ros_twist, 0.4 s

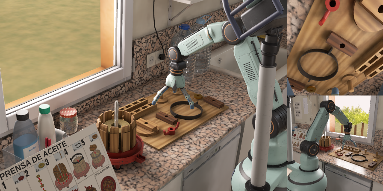R 488 -51 132, 2 2 -100, 100 4 2, 142, tips 0 -103 132, 89 51 133, -89 52 133. Base. Camera -494 1439 1060, 55 -70 -45, -77 -63 4

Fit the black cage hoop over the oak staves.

twist: {linear: {x: 0.011, y: -0.109, z: -0.036}, angular: {x: -0.01, y: 0.03, z: -0.07}}
gripper: {position: 0.142}
thumb: {thumb_x: 0.000, thumb_y: 0.000, thumb_z: 0.000}
index: {index_x: 0.000, index_y: 0.000, index_z: 0.000}
middle: {middle_x: 0.000, middle_y: 0.000, middle_z: 0.000}
cmd_vel: {linear: {x: 0.000, y: 0.000}, angular: {z: 0.000}}
